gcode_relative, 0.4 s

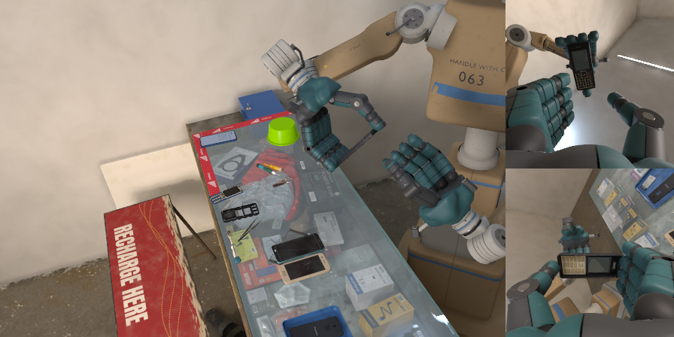R 541 -240 378, 17 78 -61, 13 -63 -77, 118, tips 0 -74 180, 43 70 183, 14 70 183, -14 70 183, -43 70 183. L 560 -123 356, -11 -82 56, 95 7 30, 69, tips 0 49 180, 43 -46 183, 14 -46 183, -14 -46 183, -43 -46 183. Camera 1428 85 1037, -65 -46 -61, -50 86 -12

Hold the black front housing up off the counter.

T1 G91 G1 X8.2 Y31.4 Z15.8 A0.9 B-4.0 C6.6 S103.4
T2 G91 G1 X0.0 Y0.0 Z0.0 A0.0 B0.0 C0.0 S69.5
